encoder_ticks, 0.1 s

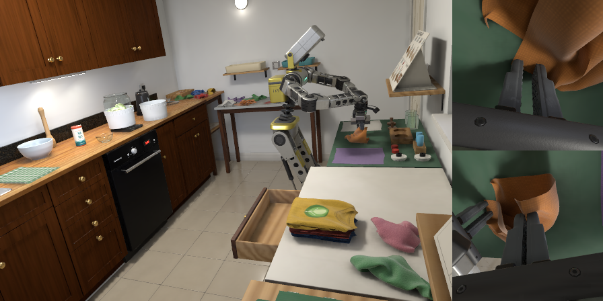R joints 65 57 -71 93 94 -76 36, 468 -238 904, 2 37 -93, -7 -93 -37, 2. L joints 75 -9 -102 56 84 -74 -20, 451 -94 814, -1 -1 -100, -100 -4 1, 12. Torso joints 426. Base. Camera 567 -2294 1501, -41 86 -31, 91 39 -14
2787,2693,1241,3107,3119,1187,2459,2,2906,1945,890,2688,2999,1204,1817,12,426,0,0,2048

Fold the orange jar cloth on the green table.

2787,2693,1242,3106,3120,1187,2458,0,2903,1946,886,2700,2995,1205,1829,6,426,0,0,2048
